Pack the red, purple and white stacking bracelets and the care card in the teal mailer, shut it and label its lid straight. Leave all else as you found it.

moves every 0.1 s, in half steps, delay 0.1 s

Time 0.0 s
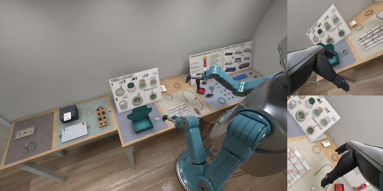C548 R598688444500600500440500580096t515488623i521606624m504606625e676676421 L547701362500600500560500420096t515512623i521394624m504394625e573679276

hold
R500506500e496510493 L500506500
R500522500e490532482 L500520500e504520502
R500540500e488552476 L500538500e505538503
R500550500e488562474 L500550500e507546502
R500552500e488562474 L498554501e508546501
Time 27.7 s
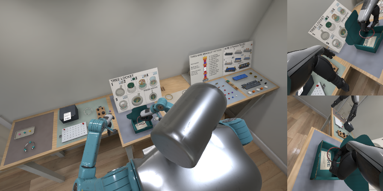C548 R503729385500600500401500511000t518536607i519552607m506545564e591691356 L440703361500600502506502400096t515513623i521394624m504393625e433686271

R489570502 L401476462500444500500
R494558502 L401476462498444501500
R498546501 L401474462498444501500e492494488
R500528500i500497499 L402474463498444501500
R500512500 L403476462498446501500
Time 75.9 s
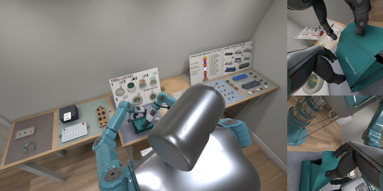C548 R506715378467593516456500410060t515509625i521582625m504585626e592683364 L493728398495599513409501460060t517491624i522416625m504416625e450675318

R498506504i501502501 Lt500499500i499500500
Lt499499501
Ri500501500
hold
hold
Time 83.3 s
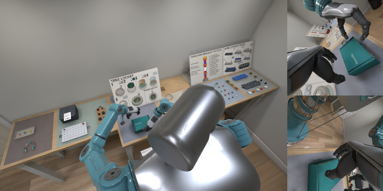C548 R509721375469591527446507416059t516510624i521584625m504584625e599687360 L476717390497598521416509446060t515491624i521416625m504416625e433677302

R512474508492516497500 L405484448515470490500
R511474509492518497500 L405484448515472490500e446486398
R512476511490520495500 L406484449515472490500e450478400
R512476511490520495500 L406484449513472491500e459474401
R512478511490520495500 L406484449513472491500
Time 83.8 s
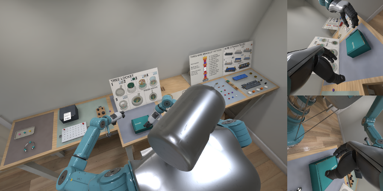C548 R513715377477594525434503425060t515510624i521584625m504584625e601686361 L451712376499594534435525428060t515491624i521416625m504416625e419673275

R512476511490520495500 L406484449516470491500
R513476512489520496500 L405484448516470491500
R512476511489520496500 L407484448515472490500
R512478511490520495500 L406484449515472490500
R513478512490520495500 L406484449515470490500
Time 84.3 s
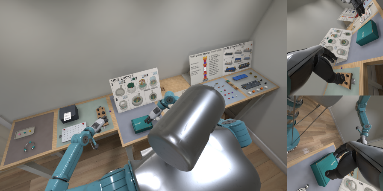C548 R516708379485597519421500439060t515510624i521584625m504584625e602684362 L426707363497589546458541419060t515491624i521416625m504416625e413661252

R513476512492522497500e501500502 L406484449513470491500
R513476512490522495500 L407486451515472493500
R513478509490520495500 L407486451516472491500
R512476511490520495500 L406486446515470490500
R513478509490520495500 L406484446515470490500
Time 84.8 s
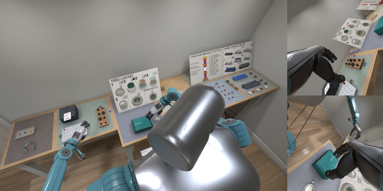C548 R520702382492599513411499455060t515510624i521584625m504584625e603683364 L401702350490582557484555418060t515491624i521416625m504416625e419661236

R513478512490520495500 L405484448513470491500
R513476512490520495500 L406486449513470491500
R513476512490520495500 L409486449516470491500e532532488
R512476511490520495500 L409486449516470491500e526528493
R512478511490520495500 L407484448515470490500
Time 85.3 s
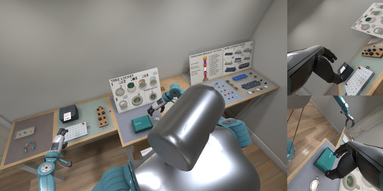C548 R524696385498600505404499472060t515510624i521584625m504584625e603681365 L376698337481575564511566426060t515491624i521416625m504416625e428670231

R513478512490522495500 L407484451515470490500
R511482509493516498500 L428486462512476492500
R504490505497508500500 L465494480
R501498502
hold
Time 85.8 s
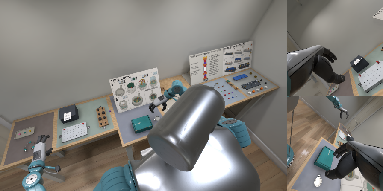C548 R526693387500600500401500483060t515510624i521584625m504584625e604680367 L362695329475571566526571434060t515491624i521416625m504416625e430674233

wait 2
B500501499
B500509490
B499523475
B499538460
B499549449
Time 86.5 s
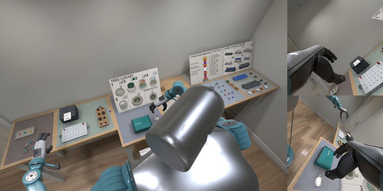C548 R526693385500600500401500488060t515510624i521584625m504584625e602680358 L359695336478571567522571433060t515491624i521416625m504416625e419674237

B499554444
B499552446
B499544454
B500531467
B500515483
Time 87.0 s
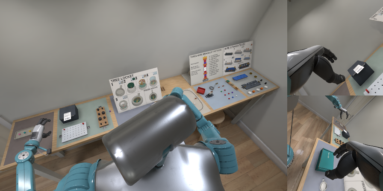C548 R520693376500600500400500508060t515510624i521584625m504584625e591680337 L347695360491571570509571430060t515491624i521416625m504416625e390674251

hold
hold
hold
hold
hold
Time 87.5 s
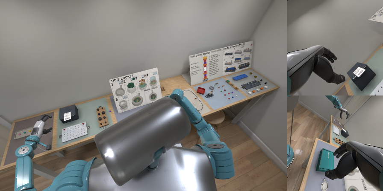C548 R521693376500600500400500509060t515510624i521584625m504584625e591680336 L348695362492571570508571430060t515491624i521416625m504416625e389674252

hold
L515534514510490496500t500499500i500501500m500501500
L526568527523478493500t500493500i500507500m500507500
L534586536528472492500t500488500i500512500m500512500
L536584538526472493500t500489500i500512500m500512500
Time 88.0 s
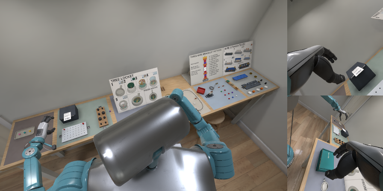C548 R521693376500600500400500509060t515510624i521584625m504584625e591680336 L351704366487564576517577438052t515487625i521420625m504420626e404690259

L534580539525476492500t500491500i500505500m500505500
L531576542523478493500t500497500i500504500m500504500
L519560547515484495500t500497500
L506544550506492498500t501496499i500505499m500503499
L494522545t500498500i500501500m500501500
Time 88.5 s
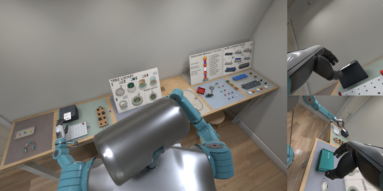C548 R521693376500600500400500509060t515510624i521584625m504584625e591680336 L357722378476550583531585458032t515477625i521430625m504430625e425700284

L490510538e480486538
L486502533t500501500e478486530
L488502529e482486529
L493500517500500500500e489492518
L497500505
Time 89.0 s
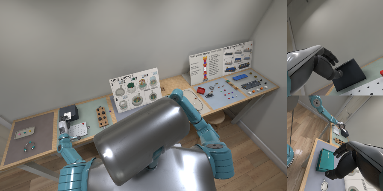C548 R521693376500600500400500509060t515510624i521584625m504584625e591680336 L355724387476549583531585458030t515476624i521431625m504431625e421697293

hold
hold
hold
Lt500496500i500505500m500505500
hold
Lt500496500i500505500m500506500
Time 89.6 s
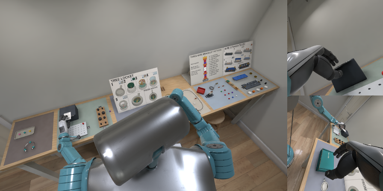C548 R521693376500600500400500509060t515510624i521584625m504584625e591680336 L355724387475549583531586458024t515473624i521434625m504435626e421697293

Lt500496500i500505500m500506500
Li500505500m500506500
Lt500497500i500506500m500506500
Lt500496500i500506500m500506500
Li500506500m500506500
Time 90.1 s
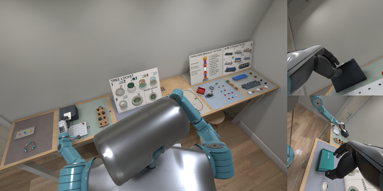C548 R521693376500600500400500509060t515510624i521584625m504584625e591680336 L355724387475549583531586458010t515468624i521442626m504443626e421697293

Lt500496500i500506499m500506499
Lt500496500i500506499m500500499
Lt500495500i500504500
Lt500498499i499501499m500504498
Lt500494498i499503498m500506498
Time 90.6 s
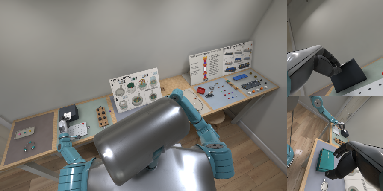C548 R521693376500600500400500509060t515510624i521584625m504584625e591680336 L355724387475549583531586459003t516465625i521448626m504445625e421697293

Lt500493497i499504497
Lt500492497i500505498m500506498
Lt500493498i500506498m501506498
Lm501506498
Li499506498
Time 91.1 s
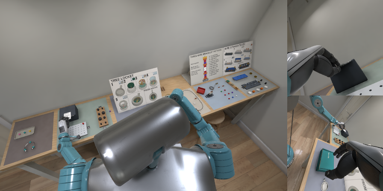C548 R521693376500600500400500509060t515510624i521584625m504584625e591680336 L355723387475549584531586459000t516462623i522449625m504446626e421697293

Lm500506497
L501504502
L500498500
L500488497
L502476493
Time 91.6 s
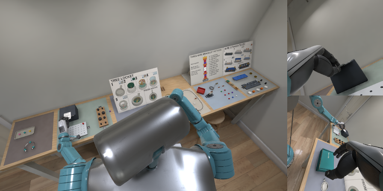C548 R521693376500600500400500509060t515510624i521584625m504584625e591680336 L355722387475549583531586458000t515461623i521450625m504448625e421697292

L505464488t501494498i500506498m500504499
L507454481500502500500t500495499i500505499m500502500
L506444479500508500500t500497499i500503499
L508426472500516500500t500495498i499504498
L514414464500522500500t500494498i499504498e437480409
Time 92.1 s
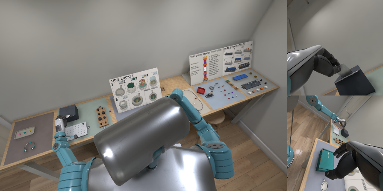C548 R521693376500600500400500509060t515510624i521584625m504584625e591680336 L356709382480550584529585456000t516462623i521451625m504450625e418699278

L528418465500524500500t501493498i499505498m501502499e440474412
L542432472503522500500e456474427
L561452482503516500500i500506498m500503499e481484442
L576468490502512499500t500493498
L591482495502508499500
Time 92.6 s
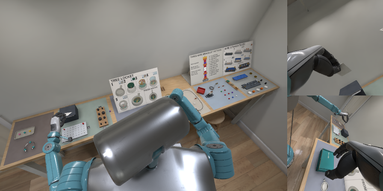C548 R521693376500600500400500509060t515510624i521584625m504584625e591680336 L370693376494550587521585453000t516461624i521451625m504450625e409693259

L598490497504506499500
L604494498504506499500
L605496499502506499500t500492497m501504498
L603496500502506499500
L602494499503506497500
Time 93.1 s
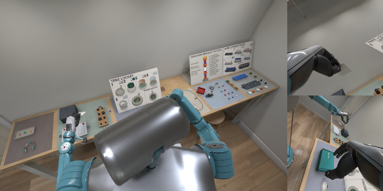C548 R521693376500600500400500509060t515510624i521584625m504584625e591680336 L397691375499548588520586453000t516461623i522451625m504450625e414694252

L603494500503506497500
L603494500503506500500e523508493
L603496500503506500500e531512497
L602496499502506499500e534514500
L602494499502506499500e534514502
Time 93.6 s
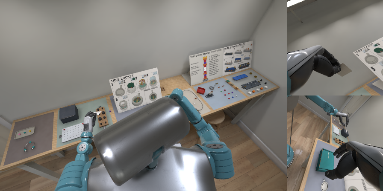C548 R521693376500600500400500509060t515510624i521584625m504584625e591680336 L424690375503546589519587454000t516461623i522451625m505450625e421697250

L605494499502506499500e539514506
L605496499503506497500e546516508
L602496499e555516508
L603496500502506499500t501493498m500503499e546514513
L603494500503506500500t500495499i499504498m500502499e523508520
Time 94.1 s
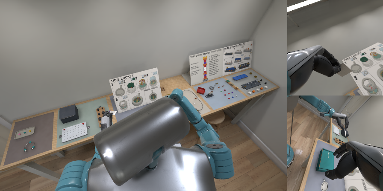C548 R521693376500600500400500509060t515510624i521584625m504584625e591680336 L452688375508544589518588455000t516461623i522451625m505450625e434701252

L602496499502506499500t500494499i499505498e501508531
L595496500502506499500t500493498m500503499e505508533
L561498500t501492497i499506497m500503498e507506520
L523498499t501492497i499507497m500504498
hold
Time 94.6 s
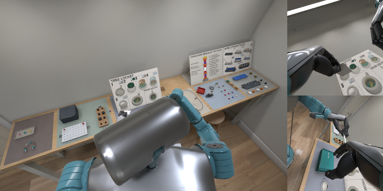C548 R521693376500600500400500509060t515510624i521584625m504584625e591680336 L471687375511543590517588456000t516461624i521451625m504450625e436702258

Lt500495499i500505499m500502499
hold
B500496503
L500500500 B499487513
B499474526
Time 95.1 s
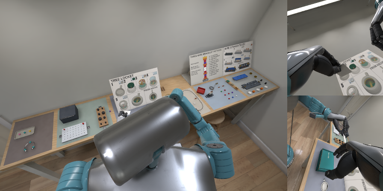C548 R521693376500600500400500508060t515510624i521584625m504584625e592680338 L471688375510543590518588456000t516462624i522452625m504450625e438702257

B499462539
B499451549
B499444557
B499440561
B499439562
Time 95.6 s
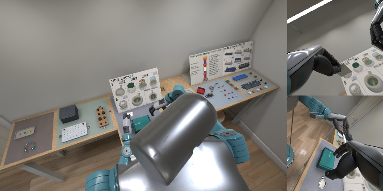C548 R527693381500600500401500489060t515510624i521584625m504584625e604680357 L478687370492543590526588460000t516462624i522452625m504450625e468702248

B499440561
B499445556
B499454548
B499464537
B499476524
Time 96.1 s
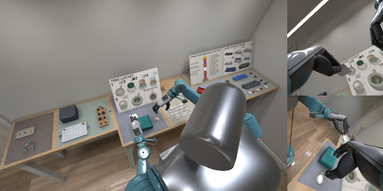C548 R532693387500600500405500469060t515510624i521584625m504584625e612680379 L486687367475543587533588466000t516462624i522452625m504450625e500702245

B500489511
hold
hold
hold
hold
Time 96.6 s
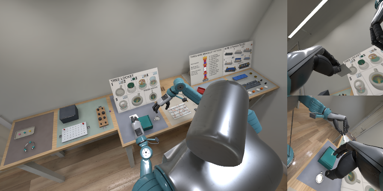C548 R532693388500600500405500467060t515510624i521584625m504584625e612680381 L486688366473543586534588467000t516462624i522452625m504450625e503702245

hold
hold
R475524514t500502500i500498500m500498500 L523532517501502502500t501493498m500501500e486502515
R451546529t500508500i500493500m500493500 L547564536503504500500e485506532
R441558538t500513500i500488500m500488500 L556580544504504502500e491508542
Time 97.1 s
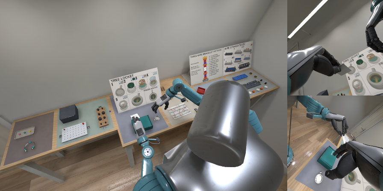C548 R527697390500600500405500467055t515512624i521582625m504582625e609680381 L491694370474542587533588467000t516462624i522452625m504450626e501703248

R442556537500498500500t500512500i500488500m500488500 L556578544504504502500e497506548
R442556534t500510500i500488500m500488500 L552576539501504502500e499504551
R441556535t500509500i500495500m500495500 L544570536500504500500
R444552533501500502500t500502500i500495500m500495500 L532562528
R453544528t500503500i500497500m500497500 L521550521500502500500
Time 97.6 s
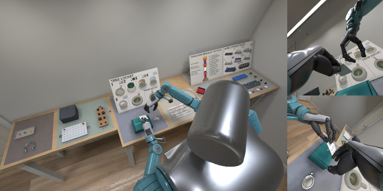C548 R512712400501600499406500466025t516527624i521567625m504567625e595679380 L504713380476540588531590468000t516462624i522452625m504450626e501704261

R467532520t500502499i500497499m500498499 L512536514
R479518513t500510498i500493498m500497499 L508520509
R491508505t499500500i500499500m499500500 L503508503
Rt500505499i500497500m500498500
Rt500497501i500503501m500500501
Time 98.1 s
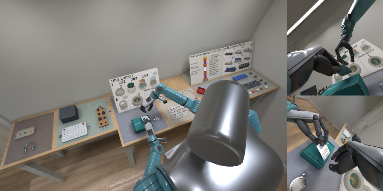C548 R507717403500600500406500466015t515532623i521562625m504564625e590678380 L505718382476540589531590468000t516462624i522452625m504450626e502704265

hold
hold
hold
R488506484508500503500 L500508500499496498500
R477512467517498507500 L498516501497494497500
R475518456521498509500 L500518500497494497500
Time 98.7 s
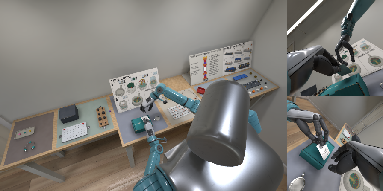C548 R506717401498600504406500466019t515530624i521564625m504564626e591680378 L505719382475541588532589468000t516462624i522452625m504450626e503704265

R479518457519500507500 L499516498496494498500i499504498m500503498
R487520466512500505500 L499514498489496496500
R493522480508500503500 L502514499482498494500
R498524491 L502512499481500493500
R499524498 L502510499483500493500
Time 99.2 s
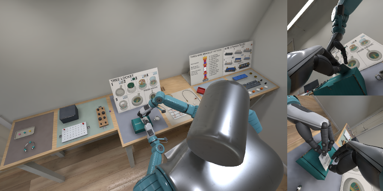C548 R501723393494598516406500466019t515530624i521564625m504564626e593685373 L505723381474550583536585461000t516462624i521451625m504450625e508704264

R500522500 L499506498489500496500
R500520500
R500518500
R500516500
R501514502
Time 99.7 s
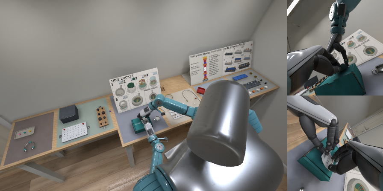C548 R501727393493598516406499466019t515530624i521563625m504564626e592686372 L505725381475555579538581455000t516462624i521451625m504450625e510704263

hold
Ri500502501 Lt501492497i499506497
Li499507497
Ri500503501 Li499506497
Lt500496499i500503499m500501500
